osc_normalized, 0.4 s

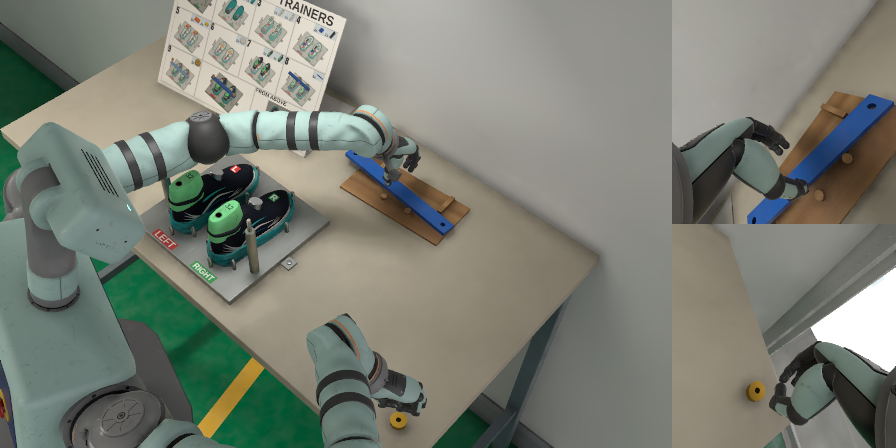R 480 -287 64, 0 0 -100, 78 -62 -1, 0, tips 15 31 90, 15 47 92, 5 36 62. L 746 139 66, -1 6 -100, -97 -25 0, 46, tips 12 -10 105, 17 -68 106, 3 -68 105. Base. Camera 116 -730 1195, 31 56 -77, 88 -48 1

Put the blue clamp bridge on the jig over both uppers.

[0.000, 0.000, 0.000, 0.000, 0.000, 0.000, 1.00, 0.000, 0.000, 0.000, 0.000, 0.000, 0.000, 0.000, 0.000, 0.000, -0.005, -0.008, -0.218, 0.009, 0.013, -0.001, -0.14, 0.000, 0.000, 0.000, 0.000, 0.000, 0.000, 0.000, 0.000, 0.000, 0.000, 0.000, 0.000]
